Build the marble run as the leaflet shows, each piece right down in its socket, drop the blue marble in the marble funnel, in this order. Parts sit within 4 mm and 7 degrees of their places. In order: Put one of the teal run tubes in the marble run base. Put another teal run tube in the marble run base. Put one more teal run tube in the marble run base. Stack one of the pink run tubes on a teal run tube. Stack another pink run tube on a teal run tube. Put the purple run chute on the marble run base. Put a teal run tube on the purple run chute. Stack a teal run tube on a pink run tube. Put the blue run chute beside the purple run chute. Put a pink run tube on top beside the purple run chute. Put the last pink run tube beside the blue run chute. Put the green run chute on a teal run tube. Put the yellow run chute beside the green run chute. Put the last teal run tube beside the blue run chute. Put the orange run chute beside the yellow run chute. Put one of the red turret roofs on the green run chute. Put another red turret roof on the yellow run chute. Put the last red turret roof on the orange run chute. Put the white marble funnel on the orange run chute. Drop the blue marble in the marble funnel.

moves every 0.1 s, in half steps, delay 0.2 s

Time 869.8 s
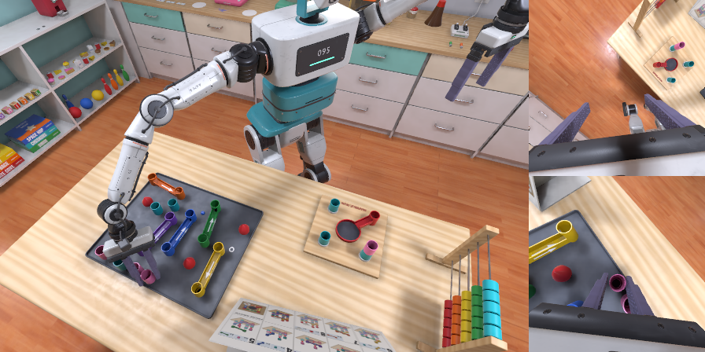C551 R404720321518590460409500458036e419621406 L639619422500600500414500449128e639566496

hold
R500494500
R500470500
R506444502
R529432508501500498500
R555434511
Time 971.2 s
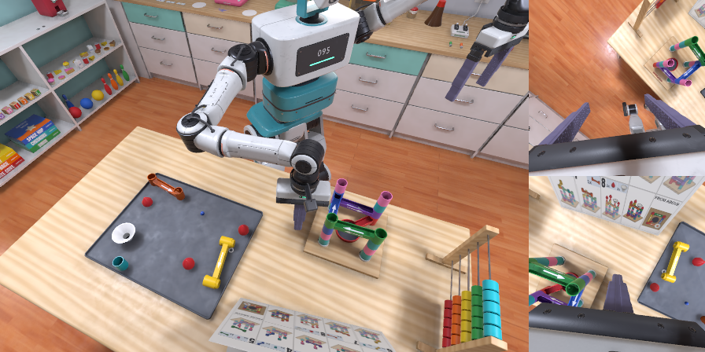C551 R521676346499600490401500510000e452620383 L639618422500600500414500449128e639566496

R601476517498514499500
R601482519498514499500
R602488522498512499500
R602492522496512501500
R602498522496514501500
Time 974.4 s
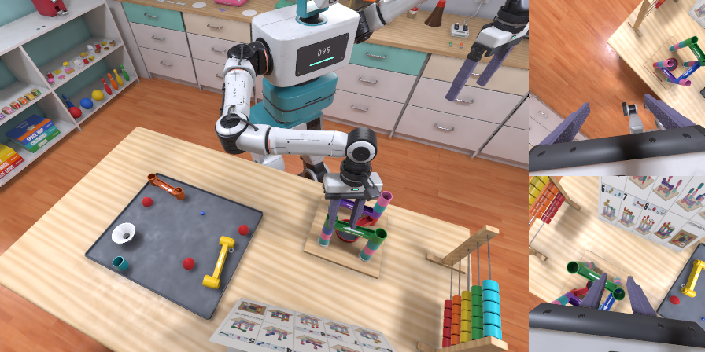C551 R543673340502598480400500491047e469618379 L639619422500600500414500449128e639566496

R402530465494464498500
R401530469494464498500
R400530473494464498500
R401532475495462496500
R402536478493462496500
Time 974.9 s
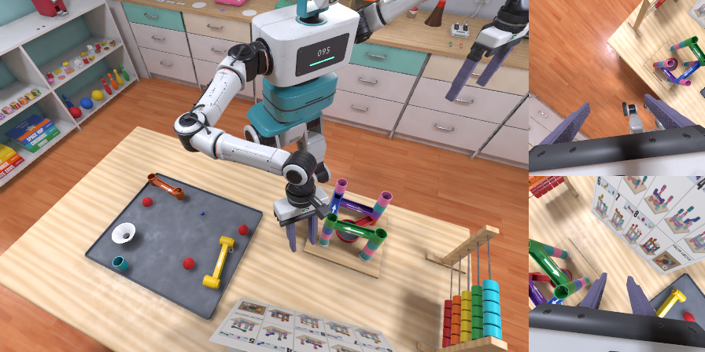C551 R516681330511597477409500458047e443621387 L639619422500600500414500449128e639566496

R401536481493464496500
R400534485493464494500
R400534485493464494500
R400536487493464494500
R401536490494464492500
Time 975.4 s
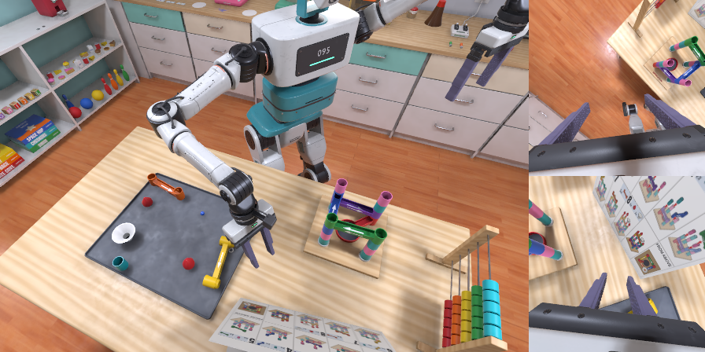C551 R489690325524594477429501429047e425621400 L639619422500600500414500449128e639566496

R401536490494464492500
R401538490494464492500
R405542491494466492500
R411546490496466493500
R434546492498472493500
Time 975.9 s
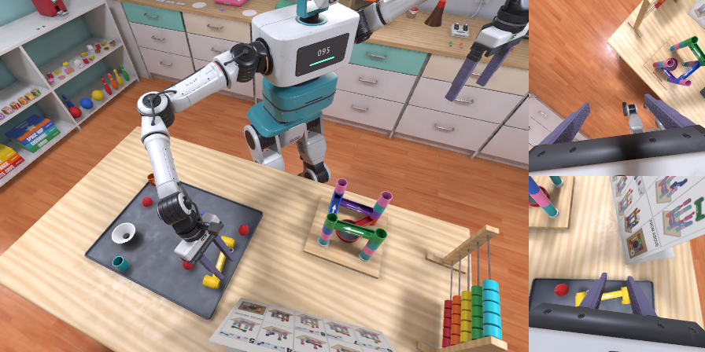C551 R461701322538591482456501410047e420621405 L639619422500600500414500449128e639566496

R458540495497480495500
R478524496
R494508498498496499500
R500500500
R500500500499500502500
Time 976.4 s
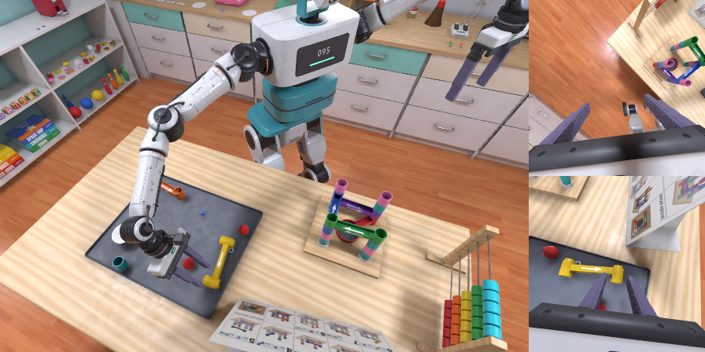C551 R448710321545588488474501404047e427628400 L639619422500600500414500449128e639566496

hold
hold
R500518500
R500538500
R500548500
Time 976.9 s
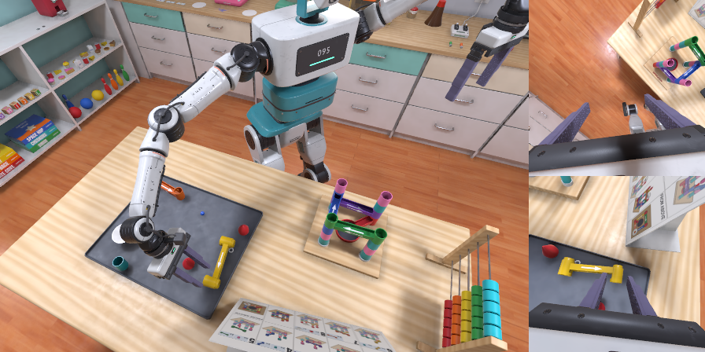C551 R448710321545588488474500403047e427628400 L639619422500600500414500449128e639566496

R498548499
R500538500
R500522500
R500510500
hold
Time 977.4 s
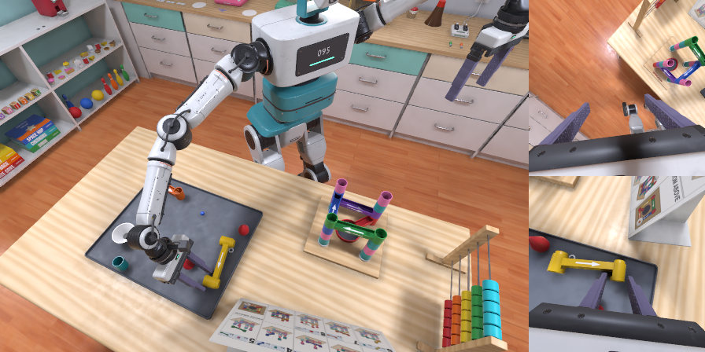C551 R448722321545588488474500403047e432635398 L639619422500600500414500449128e639566496

hold
R500500500500500500460
R500500500500500500460
R500500500500500500460
hold
R500500500500500500467
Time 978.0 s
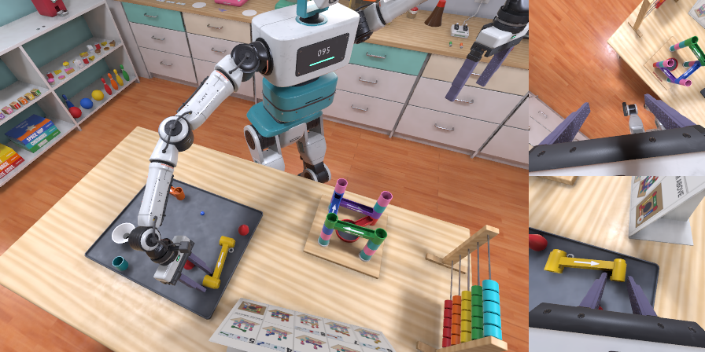C551 R448722321545588488474500403033e432635397 L639619422500600500414500449128e639566496

hold
R500496500
R498478499501500502500
R498460501502498507500e481464503
R499462504505496518500
R498476506509494529500
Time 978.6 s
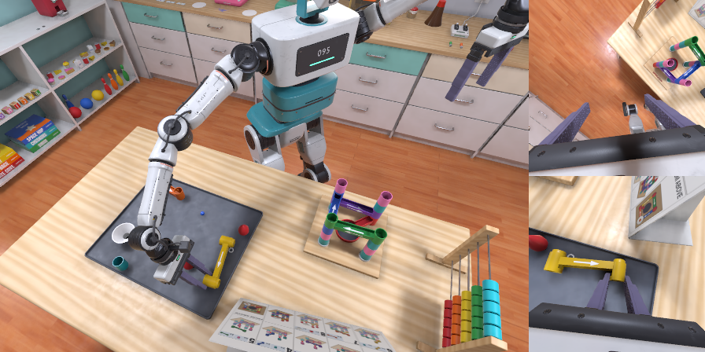C551 R448719321544589488474500403032e430631398 L639619422500600500414500449128e639566496

R498484508509490536500
R498486506509490536500
R500486506508492538500
R502486507508492538500
R504486507506492537500
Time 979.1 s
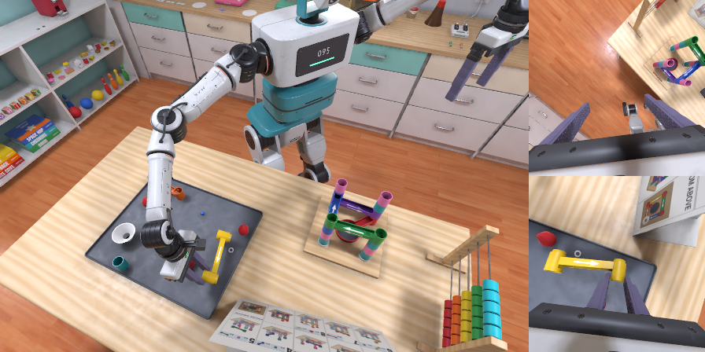C551 R448713322517599497481500402032e431625396 L639618422500600500414500449128e639566496

R506488508506492537500
R506492508505492536500
R506492508505492536500
R506494508504492538500
R508496508504492538500
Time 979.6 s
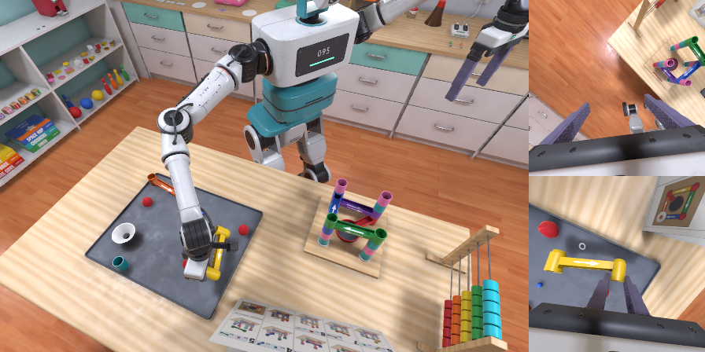C551 R449710324481598502489500401032e438624390 L639619422500600500414500449128e639566496

R508496508504490538500
R506498510502490538500
R506500510502492538500
R508500510502492538500
R508500508500492537500
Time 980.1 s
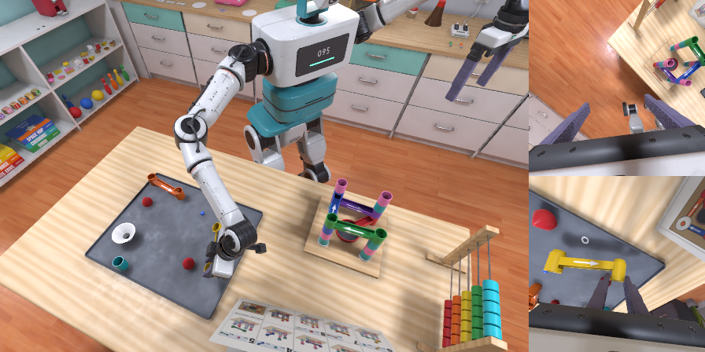C551 R450709326450587502496500400032e448625386 L639619422500600500414500449128e639566496

R506500508500492537500
R506500508500492537500
R507500506498492537500
R505502504497492532500
R503504503499494527500
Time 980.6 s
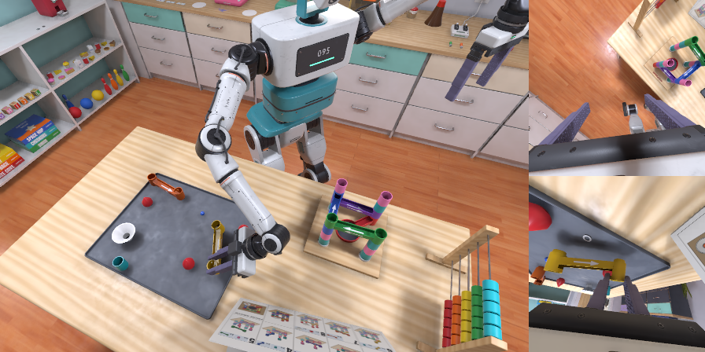C551 R453709329421561497505500400032e466632382 L639619422500600500414500449128e639566496

R501510502500496516500
R499516502
R500518500
R500518500
R502512501500500500500
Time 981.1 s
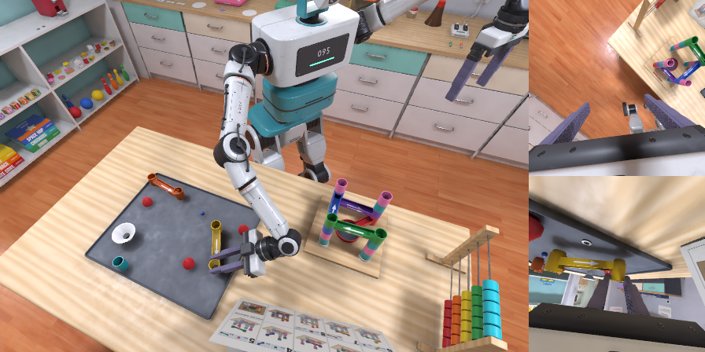C551 R453711329412546493508500400032e473638383 L639619422500600500414500449128e639566496

R500504500
hold
hold
R500500500500500500515
hold
hold
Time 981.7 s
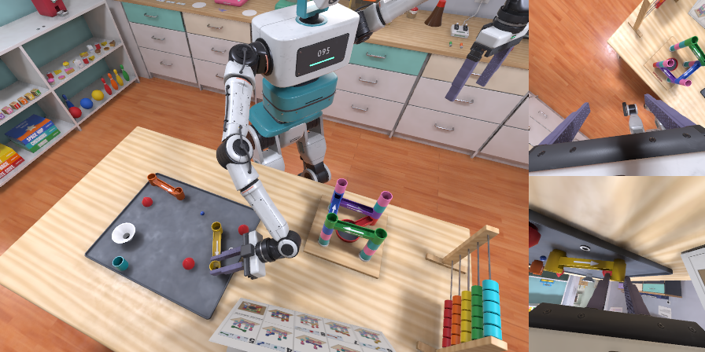C551 R453713329412547493508500400032e475639383 L639619422500600500414500449128e639566496

hold
hold
hold
R500488500
R500466500
R499450502499504498500
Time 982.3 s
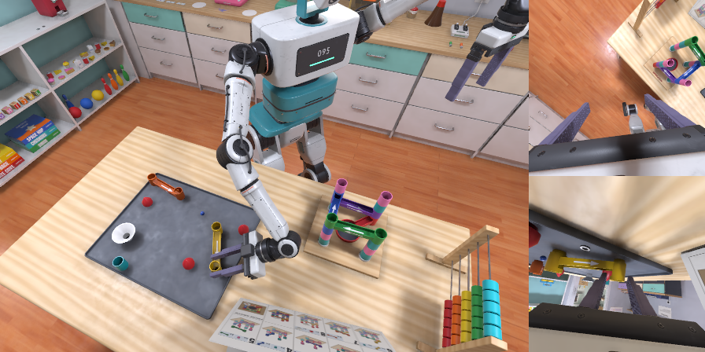C551 R453713329412546493508500400047e474639383 L639619422500600500414500449128e639566496

R500450506500510492500
R499464510502516486500
R498486516501524482500
R499502518500528477493
R501506519498528477500
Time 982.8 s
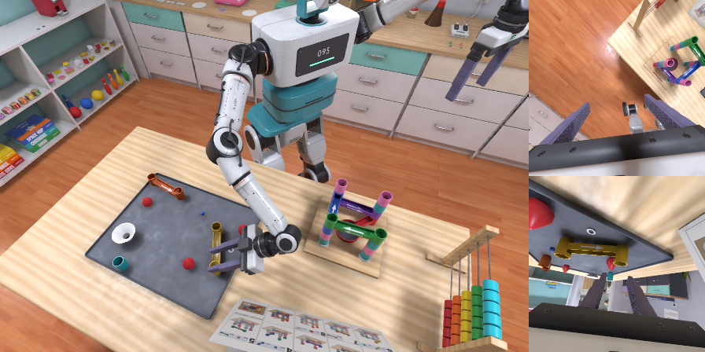C551 R453703331414552498502500400047e468631381 L639619422500600500414500449128e639566496

R502506517496528476500
R502504517494528476500
R502504515494528478500
R504504516494528478500
R502504515492528477500
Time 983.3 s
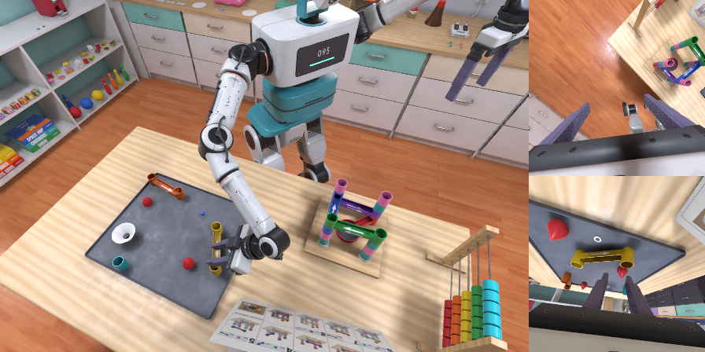C551 R453704336432571519473500404040e460628382 L639619422500600500414500449128e639566496

R503504513491528479500
R503504513491528481500
R503504513489528480500
R503504513487530480500
R503504511487530480500
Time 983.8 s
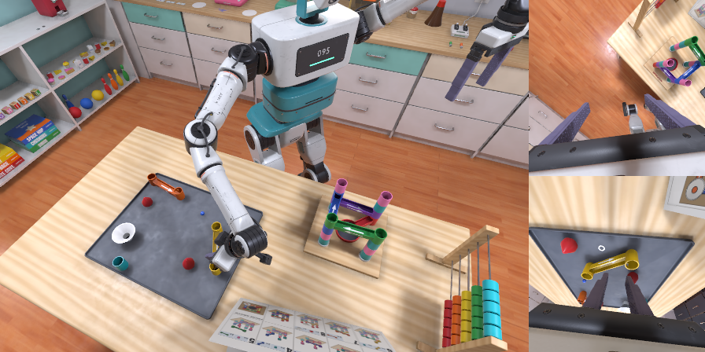C551 R454705340454585527448500414040e449626385 L639619422500600500414500449128e639566496

R503504511486528482500
R501504511486528484500
R502504509483530485500
R502504509483530485500
R502504509483528485500
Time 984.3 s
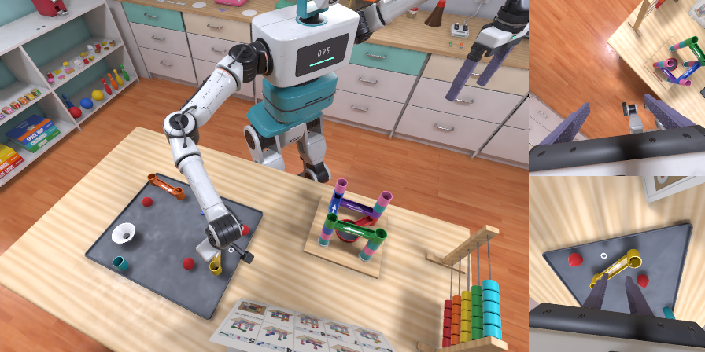C551 R455706342475594525429500430040e438625390 L639619422500600500414500449128e639566496

R500504506483528487500
R498504506480530488500
R500504506480530488500
R498502506482530491500
R499502504481530493500
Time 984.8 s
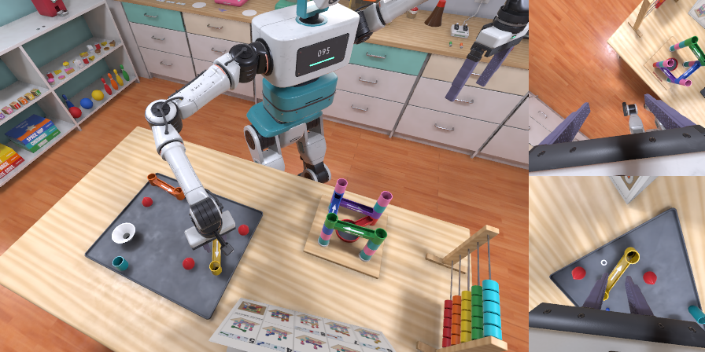C551 R455707345494599511411500455040e423621402 L639619422500600500414500449128e639566496

R496502505479530492500
R496502505479530492500
R496502505481528495500
R496502505484522498500
R497500503488516499500
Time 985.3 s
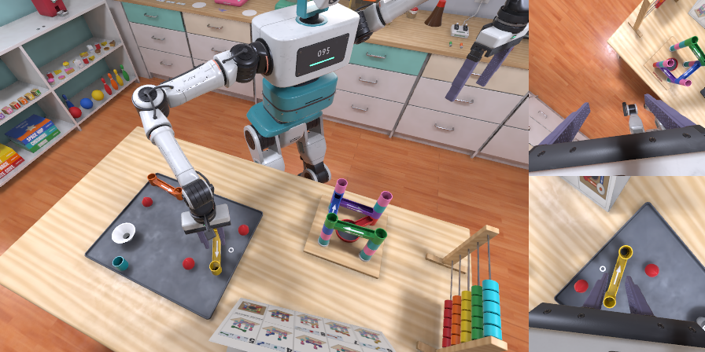C551 R454708346502600492402500482040e414616412 L639619422500600500414500449128e639566496

hold
hold
hold
hold
R501522498
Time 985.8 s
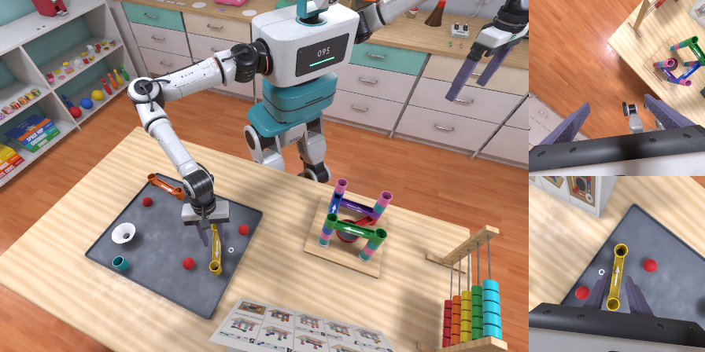C551 R454708347502599485400500492040e413615415 L639619422500600500414500449128e639566496

R501544498
R501558498
R498558499
R500542500
R500520500
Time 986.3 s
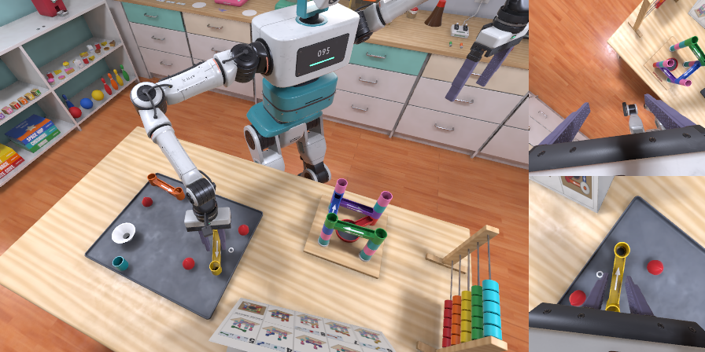C551 R454717346502599485400500491040e414617412 L639619422500600500414500449128e639566496

R500506500
hold
hold
R500500500500500500460
hold
hold
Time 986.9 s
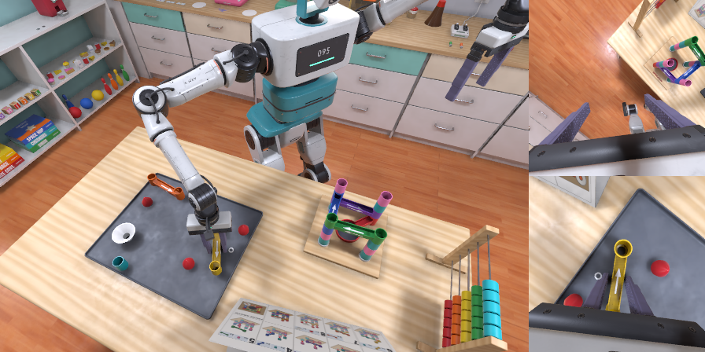C551 R454722346502599485400500491040e416619411 L639619422500600500414500449128e639566496

hold
R498496499
R498472499
R504444499
R525426501502502501500
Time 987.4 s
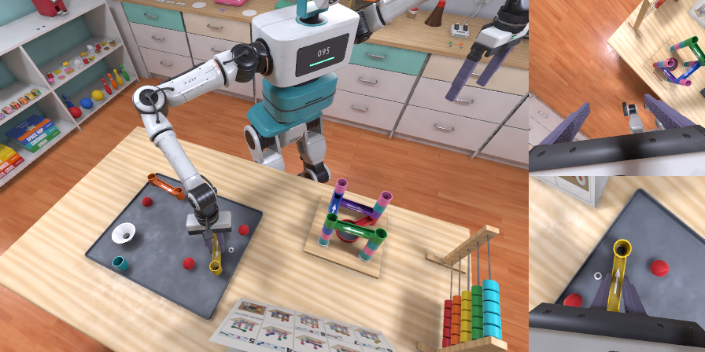C551 R454721346501599485400500491025e416619411 L639619422500600500414500449128e639566496

R548422501502506501500
R573432499502508501500
R589448500504508501500
R598456498504510501500e541514449
R601458496502510499500e550510445
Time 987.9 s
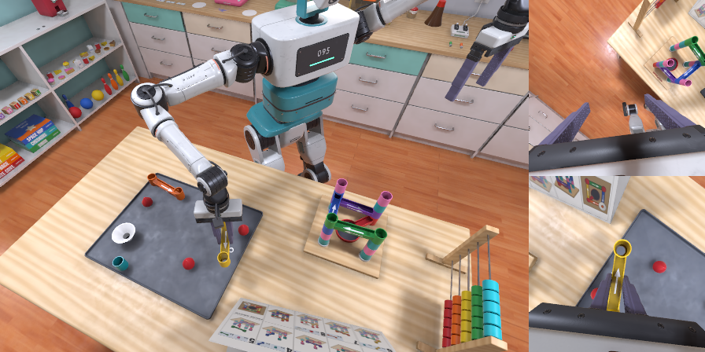C551 R469701346500599487400500497025e418618408 L639619422500600500414500449128e639566496

R601458496502510499500e554508446
R600460498502510501500
R598456498500510500500
R596452497500510500500
R596448499501510498500
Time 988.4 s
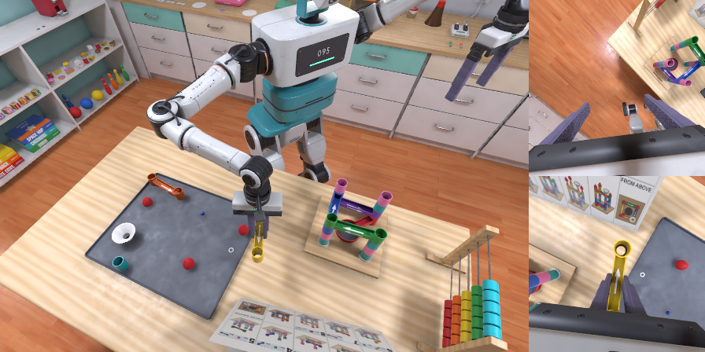C551 R493690345499599488400500506025e430620396 L639619422500600500414500449128e639566496

R595448501501510498500
R596450504500510500500
R596452505500510500500
R599456510498510499500
R600464513498510499500e589480479
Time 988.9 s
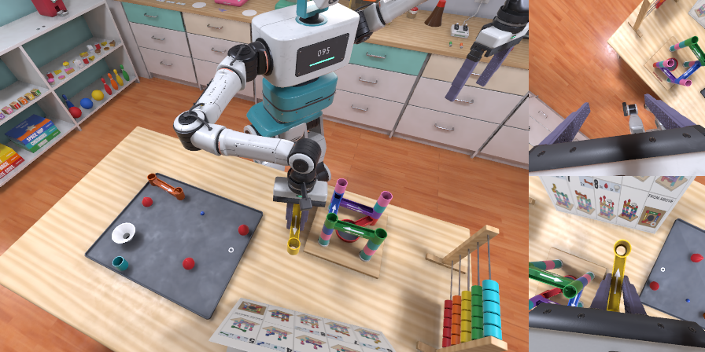C551 R520676346498599489401500515025e450619384 L639619422500600500414500449128e639566496

R602472515498510499500
R602478520498510499500
R604486520498512499500
R606492521498512499500
R606498523496510499500
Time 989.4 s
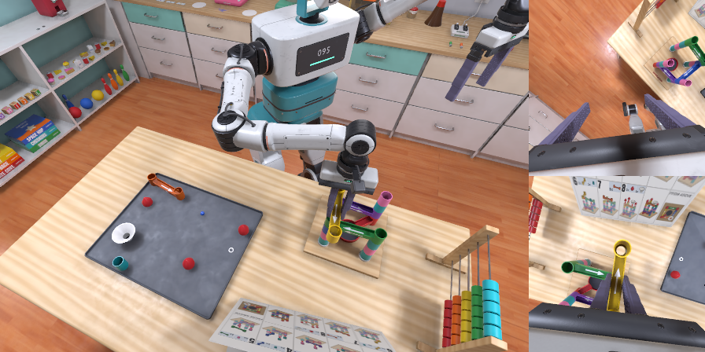C551 R548668350497599488403500525025e476615379 L639619422500600500414500449128e639566496

R602500520496510501500
R591504517496510499500
R571508513498508499500
R538508506498504499500
R512502501
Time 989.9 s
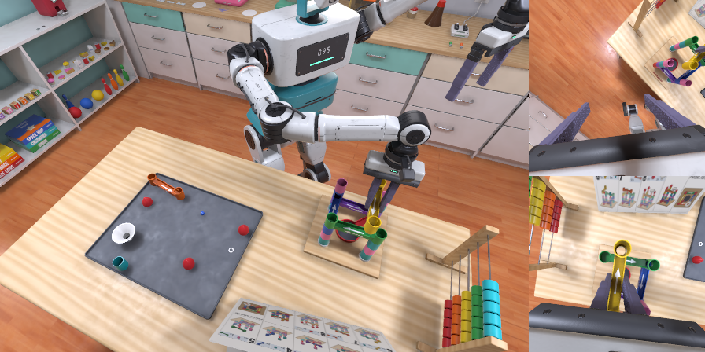C551 R576669356494599487407500536025e508613385 L640619422500600500414500449128e639566496

hold
hold
R515508500
R529516502
R531522502
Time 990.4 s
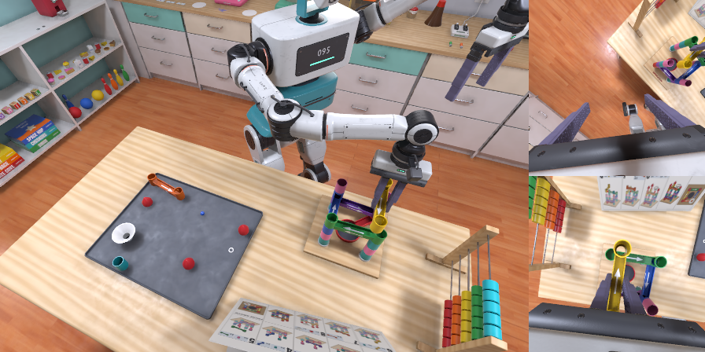C551 R579669356495599486407500536025e511613386 L639618422500600500414500449128e639566496

R522524502
R512524501
R504520499
R500516500
R500514500
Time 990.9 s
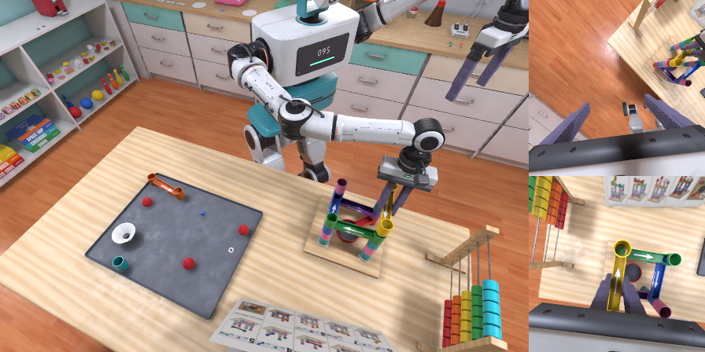C551 R584676356495599486407500536025e516615389 L639619422500600500414500449128e639566496

R500512500
R500510500
R500506500
hold
hold
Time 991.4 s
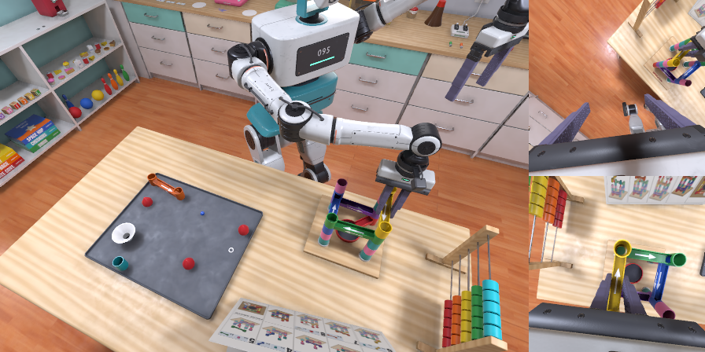C551 R584678356495599486407500536025e516616388 L639618422500600500414500449128e639566496

R500506500500500500513
hold
hold
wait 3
R498484499
R500460500
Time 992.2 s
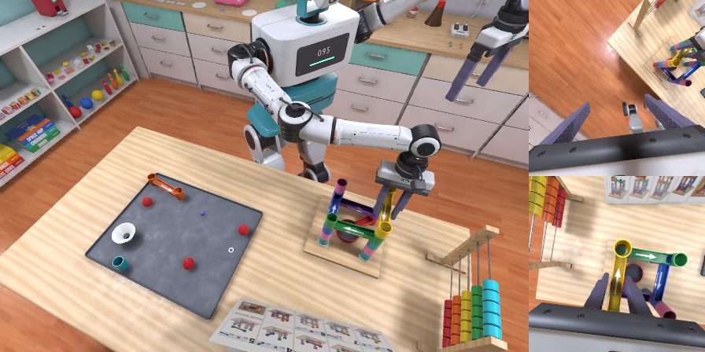C551 R584679356495599486407500536038e516617388 L640619422500600500414500449128e639566496

R484442498
R456436494502502501500
R427448488
R404470486
R392492485502500501511
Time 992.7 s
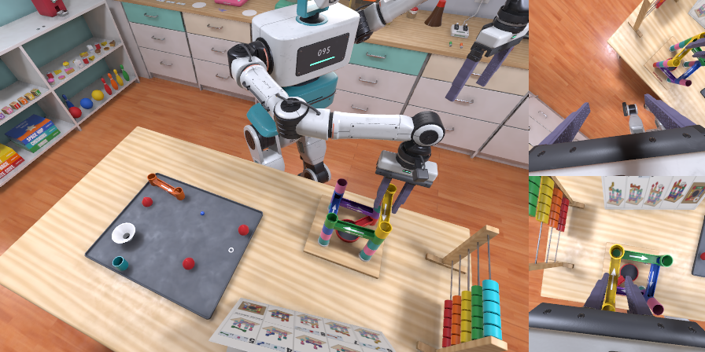C551 R577666355495599486407500537038e507611384 L640619422500600500414500449128e639566496

R388506484
R388514484
R390518485502502501500
R390524485
R390526485499502502500
